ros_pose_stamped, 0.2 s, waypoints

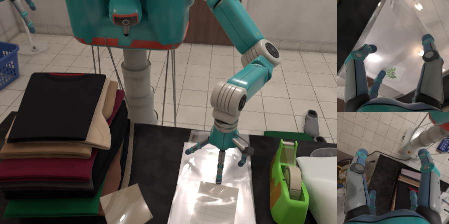R 354 -244 1138, -22 -13 -97, 35 91 -20, 126, tips 0 -73 123, 72 0 123, 0 73 123, -73 0 123. L 500 370 819, 2 2 -100, 100 -7 1, 99, tips 0 79 120, 52 0 123, 0 -33 123, -96 0 108. Camera 1101 315 1462, -77 -12 -62, -16 99 0
right_pose: {position: {x: 0.3535, y: -0.2437, z: 1.1377}, orientation: {x: -0.189, y: -0.974, z: 0.085, w: 0.096}}
right_gripper: {position: 0.1261}
right_thumb: {thumb_x: 0.0000, thumb_y: -0.0726, thumb_z: 0.1232}
right_index: {index_x: 0.0724, index_y: 0.0000, index_z: 0.1233}
right_middle: {middle_x: 0.0000, middle_y: 0.0729, middle_z: 0.1231}
right_ring: {ring_x: -0.0725, ring_y: 0.0000, ring_z: 0.1233}
left_pose: {position: {x: 0.4996, y: 0.3697, z: 0.8190}, orientation: {x: -0.733, y: -0.681, z: -0.013, w: 0.003}}
left_gripper: {position: 0.0989}
left_thumb: {thumb_x: 0.0000, thumb_y: 0.0790, thumb_z: 0.1202}
left_index: {index_x: 0.0520, index_y: 0.0000, index_z: 0.1232}
left_middle: {middle_x: 0.0000, middle_y: -0.0333, middle_z: 0.1226}
left_ring: {ring_x: -0.0964, ring_y: 0.0000, ring_z: 0.1084}

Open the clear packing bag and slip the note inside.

right_pose: {position: {x: 0.3540, y: -0.2434, z: 1.1376}, orientation: {x: -0.189, y: -0.974, z: 0.085, w: 0.096}}
right_thumb: {thumb_x: 0.0000, thumb_y: -0.0725, thumb_z: 0.1232}
right_middle: {middle_x: 0.0000, middle_y: 0.0728, middle_z: 0.1231}
right_ring: {ring_x: -0.0720, ring_y: 0.0000, ring_z: 0.1235}
left_pose: {position: {x: 0.4988, y: 0.3700, z: 0.8180}, orientation: {x: -0.731, y: -0.682, z: -0.013, w: 0.000}}
left_gripper: {position: 0.1003}
left_thumb: {thumb_x: 0.0000, thumb_y: 0.0794, thumb_z: 0.1200}
left_index: {index_x: 0.0516, index_y: 0.0000, index_z: 0.1236}
left_middle: {middle_x: 0.0000, middle_y: -0.0344, middle_z: 0.1234}
left_ring: {ring_x: -0.0980, ring_y: 0.0000, ring_z: 0.1068}
